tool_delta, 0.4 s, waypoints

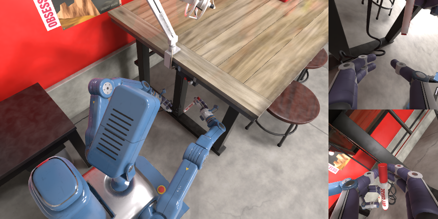R 243 1058 837, -42 0 91, 61 74 28, 14, tips 0 -16 145, 12 14 146, -12 14 146. L 73 1157 843, 74 65 -15, 11 -35 -93, 32, tips 0 25 145, 12 -24 146, -12 -24 147. Camera 1491, 3 81 58, 100 -3 0

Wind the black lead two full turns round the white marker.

R500503504497500501486t500509497i500494497m500493498 L499499502501500498499t500500500i500500500m500500500
